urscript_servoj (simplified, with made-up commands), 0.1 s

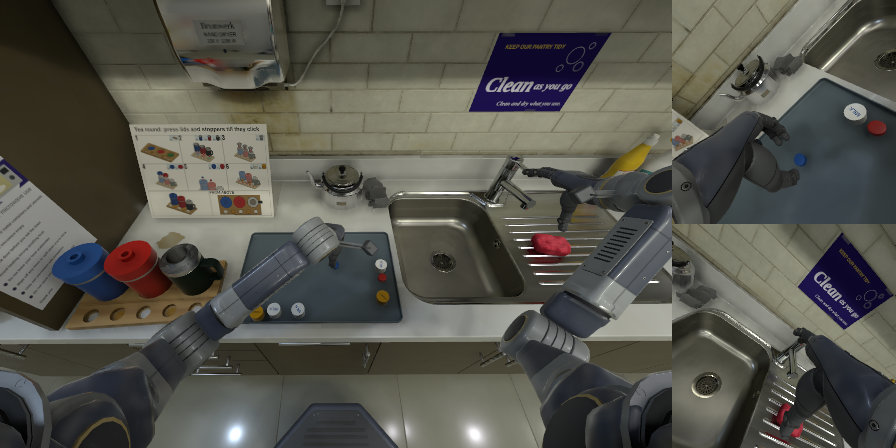R joints 42 47 3 84 30 -92 -34, 539 -484 223, 21 0 -98, 98 1 21, 96, tips -12 -11 117, 26 138 102, 4 140 113, -16 134 108, -36 121 88. L joints 15 37 -63 94 9 -82 43, 505 1 72, 0 0 -100, -99 17 0, 46, tips 15 -16 125, 23 -78 125, 6 -77 126, -10 -40 66, -21 -39 60. Torso joints 691. Base. Head 0 49. Camera 112 -1 650, 66 0 -75, 0 -100 0
right: servoj([0.7250, 0.8190, 0.0591, 1.4653, 0.5261, -1.6053, -0.5851])
right: rq_move(0)
right: set_thumb([-0.012, -0.011, 0.117])
right: set_index([0.026, 0.138, 0.102])
right: set_middle([0.004, 0.140, 0.113])
right: set_ring([-0.016, 0.134, 0.108])
right: set_little([-0.036, 0.121, 0.088])
left: servoj([0.2631, 0.6498, -1.1037, 1.6345, 0.1601, -1.4239, 0.7499])
left: rq_move(133)
left: set_thumb([0.015, -0.016, 0.125])
left: set_index([0.023, -0.078, 0.125])
left: set_middle([0.006, -0.077, 0.126])
left: set_ring([-0.010, -0.040, 0.066])
left: set_little([-0.021, -0.039, 0.060])
set_torso([0.691])
set_base([0.000, 0.000, 0.0000])
set_head([0.0004, 0.8506])

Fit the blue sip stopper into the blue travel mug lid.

right: set_index([0.025, 0.139, 0.102])
right: set_middle([0.004, 0.139, 0.114])
right: set_ring([-0.015, 0.133, 0.108])
left: servoj([0.2735, 0.6436, -1.1191, 1.6295, 0.1550, -1.4075, 0.7560])
left: set_middle([0.007, -0.076, 0.125])
set_base([0.000, 0.000, -0.0002])
